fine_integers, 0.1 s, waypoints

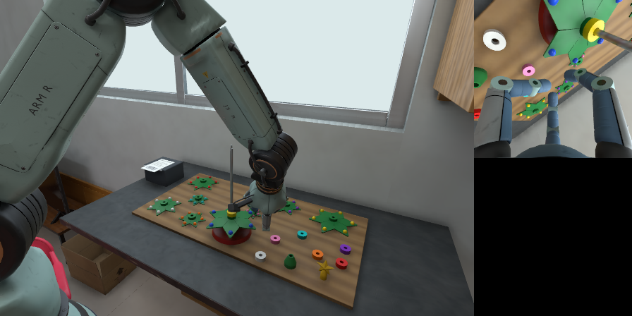R 467 -133 96, 42 30 -86, 71 49 52, 29, tips 0 -12 132, 25 14 146, -24 14 147. Base. Camera -35 -435 482, 73 58 -36, 62 -78 0
46748,-13327,9559,13046,24947,6971,2949,0,-1189,13240,2457,1406,14638,-2446,1372,14651,0,0,0

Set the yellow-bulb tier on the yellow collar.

53168,-17947,8646,13282,24641,6841,2932,0,-1197,13240,2472,1405,14633,-2517,1388,14701,68,-31,7
